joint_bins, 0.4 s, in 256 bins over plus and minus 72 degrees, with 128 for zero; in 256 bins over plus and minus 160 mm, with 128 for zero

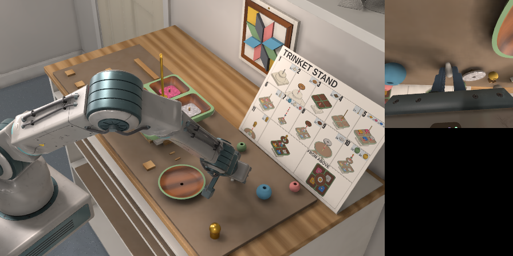R joints 76 49 36 108 26 15 -88, 510 -338 30, 57 13 -81, -17 98 3, 15. Torso joints 564. Base. Camera -283 -844 995, 58 49 -65, 64 -77 0

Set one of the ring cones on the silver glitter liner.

125 124 125 128 129 130 132 0 128 128 128 128
